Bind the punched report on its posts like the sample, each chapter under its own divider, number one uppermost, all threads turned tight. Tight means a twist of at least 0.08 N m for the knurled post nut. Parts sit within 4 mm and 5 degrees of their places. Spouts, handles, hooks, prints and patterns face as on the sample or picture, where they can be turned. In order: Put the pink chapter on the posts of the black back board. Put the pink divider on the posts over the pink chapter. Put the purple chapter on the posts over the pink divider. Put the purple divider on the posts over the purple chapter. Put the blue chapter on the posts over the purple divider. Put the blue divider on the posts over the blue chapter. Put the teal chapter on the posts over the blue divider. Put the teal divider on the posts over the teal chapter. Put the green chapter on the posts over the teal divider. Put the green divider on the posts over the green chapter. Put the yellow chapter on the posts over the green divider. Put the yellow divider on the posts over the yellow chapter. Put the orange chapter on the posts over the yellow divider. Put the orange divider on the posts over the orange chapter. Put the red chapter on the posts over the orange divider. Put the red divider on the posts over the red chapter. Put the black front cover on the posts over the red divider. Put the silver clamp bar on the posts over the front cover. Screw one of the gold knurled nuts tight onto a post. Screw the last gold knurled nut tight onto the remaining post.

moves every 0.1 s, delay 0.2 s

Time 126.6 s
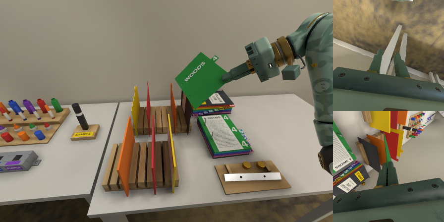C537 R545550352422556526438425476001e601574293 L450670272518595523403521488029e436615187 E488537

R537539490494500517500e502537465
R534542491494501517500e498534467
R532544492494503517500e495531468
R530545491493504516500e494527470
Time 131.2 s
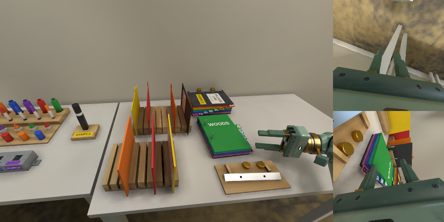C537 R582600338407521529479402504048e602601259 L450671272518595523403521488029e436615187 E488537

R485478497498496484500
R475476498498496482489
R469474499499496481500
R465474499500496480493e511481517
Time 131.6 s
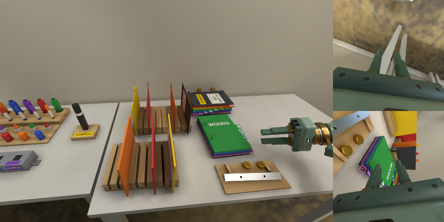C537 R577592337412542524458409506024e607596259 L450671272518596523403521488029e436615187 E488537

R462475500501495480500e509479523
R459476500502495481500e508475527
R456477499502496481500e505472531
R455478498503496481500e500471535
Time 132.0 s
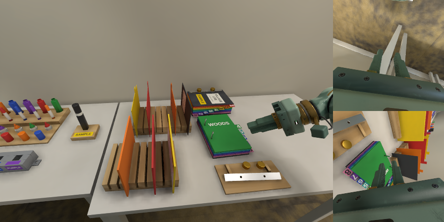C537 R562582337426565519434425502017e612587268 L450671272518596523403521488029e436615187 E488537

R453480498505497482500e494471539
R451483498506497482500e486472542
R450487497507498482500e477473545
R449489495507498482500e470474545
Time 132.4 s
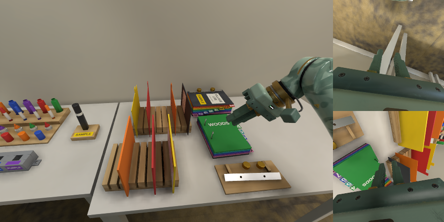C537 R542574336446582520416446495017e610575284 L450671272518596523403521488029e436615187 E488537

R449493493508500482500e463473544
R450496492508501482500e458471541
R452500491509502482500e454470537
R454503489509503483500
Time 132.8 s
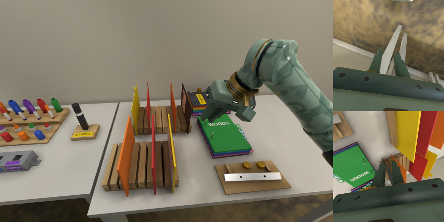C537 R522572334470591528405471490017e596563302 L450671272518596523403521488029e436615186 E488537

R458506488508503485500e455463526
R464508488507503487500e459461519
R475507491504503491500e470469511
R485504494503502496500e482481505
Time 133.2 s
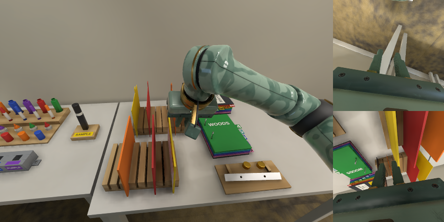C537 R505574330493591540400495492017e577548313 L450670272518596523403521488029e436615186 E488537

R494502496501501499500
hold
hold
hold
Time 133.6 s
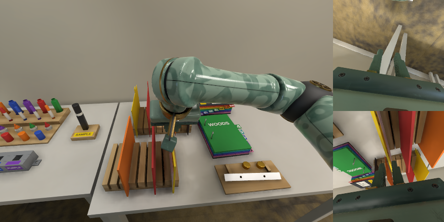C537 R501576328497591542400500495017e572543315 L450671272518595523403521488029e436615187 E488537

R500505502
R499510504500499500500
R499514506
R499515507
R500515507
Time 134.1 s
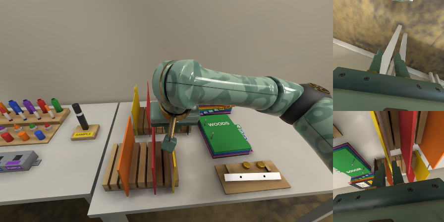C537 R500578329497591542400500494017e572547315 L450671272518595523403521488029e436615187 E488537

R500514506
R500510505
R499506503e499511499
R499503501
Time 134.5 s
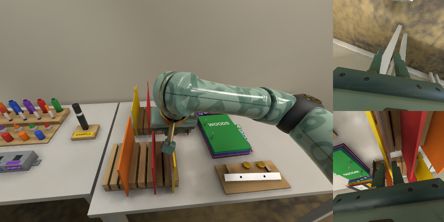C537 R500585332497591542400500494017e572553314 L450671272518595523403521488029e436615187 E488537

R500501500
hold
R500499500500500500483
R500500500
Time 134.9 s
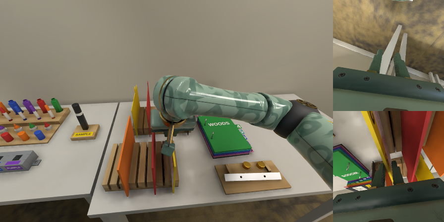C537 R500586333497591542400499494017e572554314 L450671272518595523403521488029e436615186 E488537

hold
hold
hold
hold
R500496499
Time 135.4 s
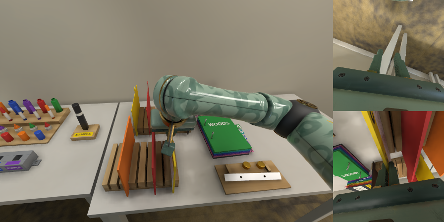C537 R500586333497591542400499494005e572554314 L450671272518595523403521488029e436615187 E488537

R500492499
R500482500
R500473500500500501500
R500463503500499505500e505481501
R501458506500498509500e510488499
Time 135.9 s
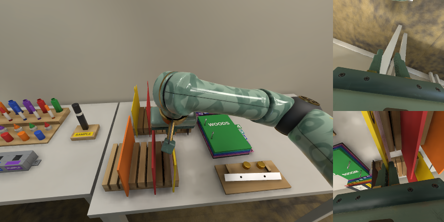C537 R500581333497591542400499494005e572548315 L450671272518595523403521488029e436615186 E488537

R503455511499497514500e515496497
R506455516499496517500e518503495
R511457520498496518500e519509494
R516461523498496519500e519512493
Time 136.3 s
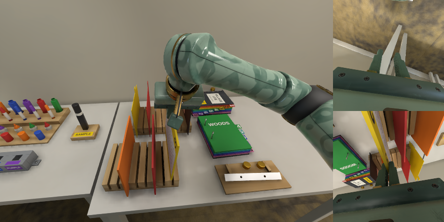C537 R501563336482590541402484490005e577546314 L450670272518595523403521488029e436615186 E488537

R522467524498496519500
R526473525498496519500
R531481525497496518500
R534489524497496518500e518524487
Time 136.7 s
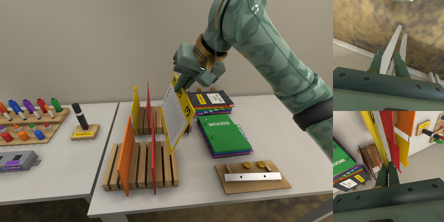C537 R508548346456582536410458485005e586551310 L450670272518595523403521488029e436615186 E488537

R537497523497496518500e517528485
R538504521496496518500e516529483
R539511519496497518500e515528482
R539516517496498519500e512529481
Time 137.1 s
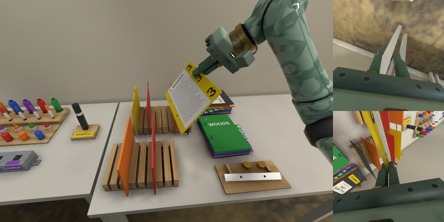C537 R523545356433569529426435483005e593562304 L450670272518595523403521488029e436615186 E488537

R539521515496499519500e510529481
R538524514496499518500e507527482
R537528513496500518500e504525483
R536531512496501518500e501523484
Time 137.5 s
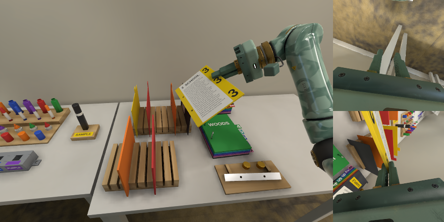C537 R539552363416549523447417485005e597574296 L450671272518595523403521488029e436615187 E488537

R535534510496502518500e499522485
R534536509495503518500e498520487
R533539508495505517500e497519488
R531541507495506516500
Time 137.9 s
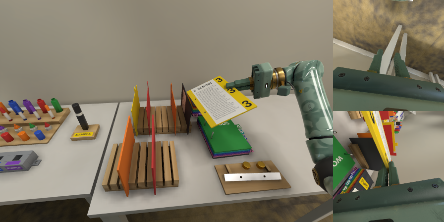C537 R555565368406527522471405490005e598583290 L450671272518595523403521488029e436615187 E488537

R528542505496505512500
R525542504497504509500
R520538503498503505500
R514533501
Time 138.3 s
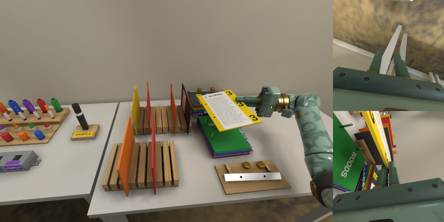C537 R568583370404508528490400498005e596587287 L450670272518595523403521488029e436615186 E488537

R508522500499500500500
R503512500
R501504500
hold
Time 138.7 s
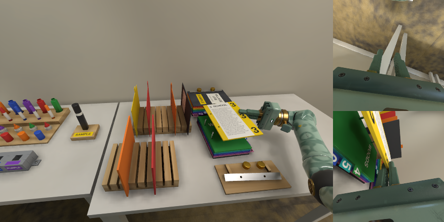C537 R574595371405506530494400499005e596586289 L450670272518595523403521488029e436615186 E488537

hold
hold
R496499499
R492500498
R489501498500501501500
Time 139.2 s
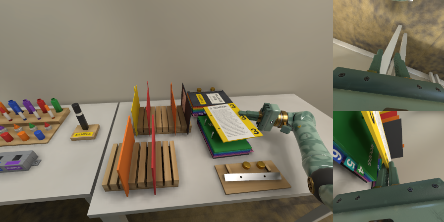C537 R574595371405506530493400499005e596586288 L450670272518595523403521488029e436615186 E488537

R490501498
R493502498
R495503499
R497503499
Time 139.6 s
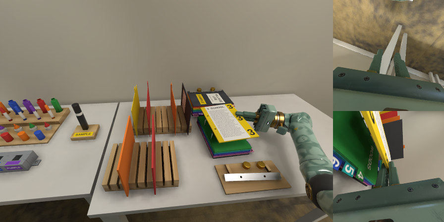C537 R570596370405506531494400499005e594590286 L450670272518596523403521488029e436615186 E488537

R499504499
R500504499
R500505500
R500506500
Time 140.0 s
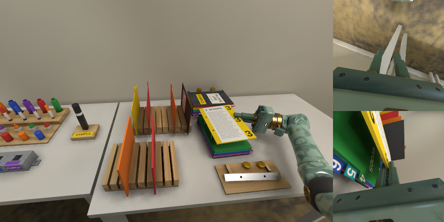C537 R569598370405506531494400499005e594591286 L450670272518595523403521488029e436615186 E488537

R500506500
R500504499
hold
hold
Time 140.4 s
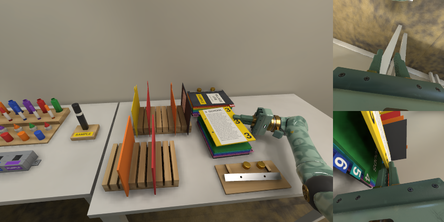C537 R569601370405506531494400499005e593590286 L450670272518595523403521488029e436615186 E488537

R500499500
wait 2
R500502500500500499500
R500505500500500497510
R500508500500500495504
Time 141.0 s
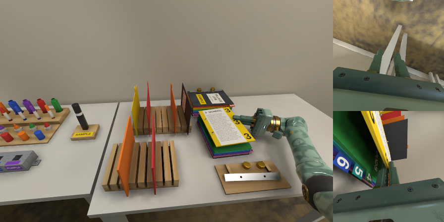C537 R569601370405506531493400499005e593590287 L450670272518595523403521488029e436615186 E488537

R500508500500500495500
R500505500500500497505
R500502499
R503500498
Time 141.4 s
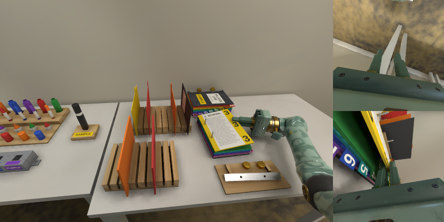C537 R569604370406512531487401499013e593590287 L450670272518595523403521488029e436615186 E488537

R507499497
R515498495500500499500
R520497493500499498500
R516491490499498495500
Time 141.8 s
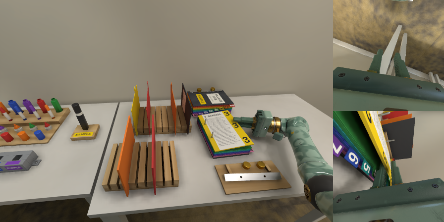C537 R572604369406512531487401499013e595589286 L450670272518595523403521488029e436615186 E488537

R507484489499497492500
R491478488498496487500
R476473488498494484503e508501491
R464472488498493482500e505498496
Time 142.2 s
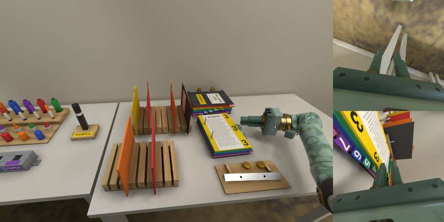C537 R575599365407524527475403500013e600588283 L450670272518596523403521488029e436615186 E488537

R459474488498494481500e504495502
R456476488499494481500e502491506
R454478489500494482500e499489512
R451480489501495482500e496486517
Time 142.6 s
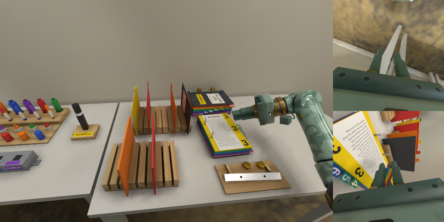C537 R559588360415549518450413500016e602587282 L450671272518596523403521488029e436615187 E488537

R450482490501496481500e492485521
R450483491502496481500e486482526
R449484491503497482500e481481529
R448485492504497483500e476480530
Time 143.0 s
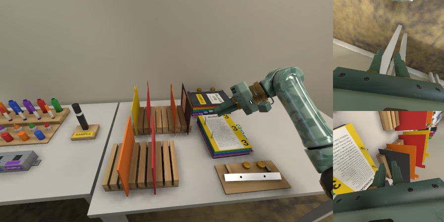C537 R538581356430570514429430495016e599580291 L450671272518596523403521488029e436615187 E488537

R448487493504498483500e470479530
R448488494505499483500e464478530
R448489495506500484500e460476529
R447491496506500484500e456475526
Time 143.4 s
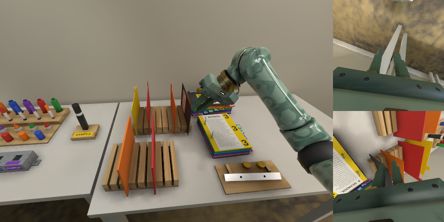C537 R517576354449585517414451490016e587572304 L450671272518596523403521488029e436615187 E488537

R447493497507501484500e451474523
R447494498508502485500e446475518
R447495500508502485500e443476513
R446497502508503486500e439476507
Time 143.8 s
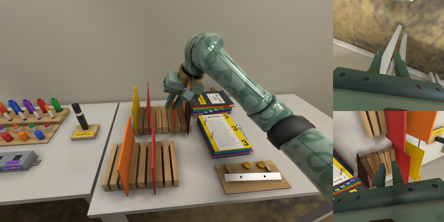C537 R495573353471592526405473487016e567561313 L450670272518596523403521488029e436615186 E488537

R447500503508504486500e437479501
R451501504508504488500
R457502505507504490500
R470502505505503494500
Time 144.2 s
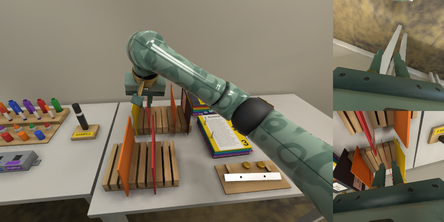C537 R473572354491593537401495490016e541551315 L450670272518596523403521488029e437615187 E488537

R482502503503502497500
R493502501502501499500
hold
hold
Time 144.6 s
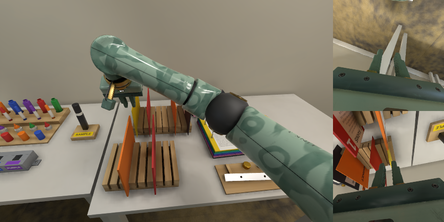C537 R464573356500591543400502494016e529548312 L450670272518595523403521488029e436615186 E488537

hold
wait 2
R500506503500499500500
R500512506
R500518509
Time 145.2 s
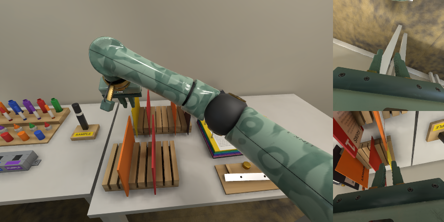C537 R464573356499591542400502494016e530549312 L450670272518595523403521488029e436615186 E488537

R500520509
R500520509
R500517508
R500513506500500500500
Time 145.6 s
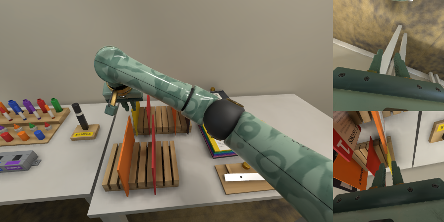C537 R464581359499591542400502493016e529553311 L450670272518595523403521488029e436615186 E488537

R500508503
R500504501
hold
hold
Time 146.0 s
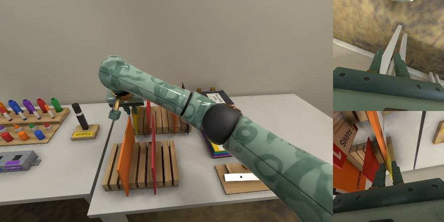C537 R464586362499591542400502493016e529555311 L450670272518595523403521488029e436615186 E488537

R500499500500500500484
hold
hold
hold
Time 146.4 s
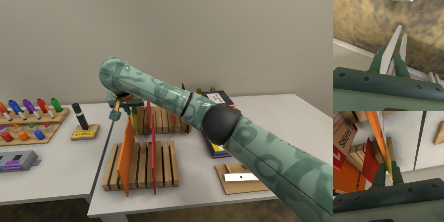C537 R464586362499591542400502493001e529555311 L450670272518595523403521488029e436615186 E488537

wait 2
R500496499
R500491499
R500481499
R501472499500500501500
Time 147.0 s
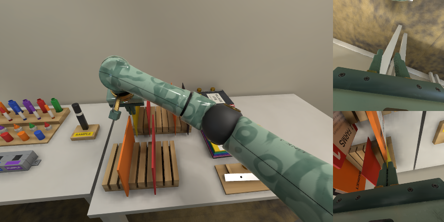C537 R464585362499591542400502493001e529554311 L450670272518595523403521488029e436615186 E488537

R504462499499499505500
R509455497498498509500
R518452495497497513500
R526454494496497516500
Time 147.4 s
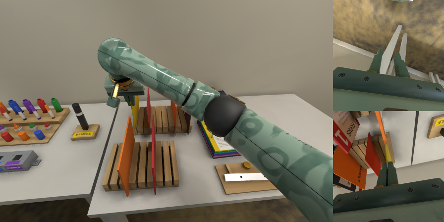C537 R466570361493591541400495492001e532548312 L450670272518595523403521488029e437615186 E488537

R533459493495496518500
R537463492495496519500
R541469491496496519500
R544474491496496519500e550516499
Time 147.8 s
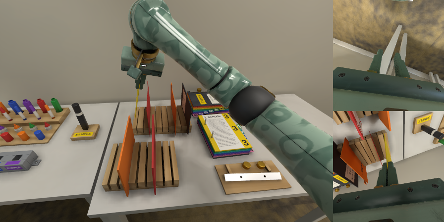C537 R478553358468588534405471488001e550546316 L450670272518595523403521488029e436615186 E488537

R546480491496495519500
R547486491497496519500
R549492491497497519500
R550496491497497519500e544533480
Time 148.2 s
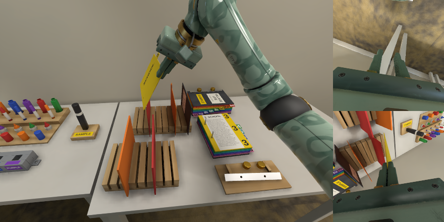C537 R496544354443577528418445484001e571554314 L450670272518595523403521488029e436615186 E488537

R551502492497497520500e540538475
R551507492498498520500e538540470
R552512492498499519500e535540466
R551515492498499518500e529538463
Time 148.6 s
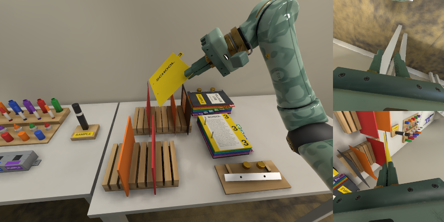C537 R517544351423559523437424483001e588569304 L450670272518595523403521488029e436615186 E488537

R550520492498499517500e522537461
R549524493498500516500e516536461
R547529494497501515500e511534462
R545532494497502514500e507531463
